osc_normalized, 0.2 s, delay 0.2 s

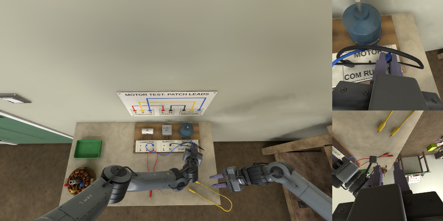R 166 -232 987, -16 70 -70, -97 -22 0, 26. L 348 -163 889, 68 -24 -70, -33 -95 0, 11. Base. Head 0 69. Camera 216 0 1807, 36 0 -93, 0 -100 0

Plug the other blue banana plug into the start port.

[0.000, 0.000, 0.000, 0.000, 0.000, 0.000, 0.44, 0.000, 0.000, 0.000, 0.000, 0.000, 0.000, 0.56, 0.000, 0.000, 0.000, 0.000, 0.000]
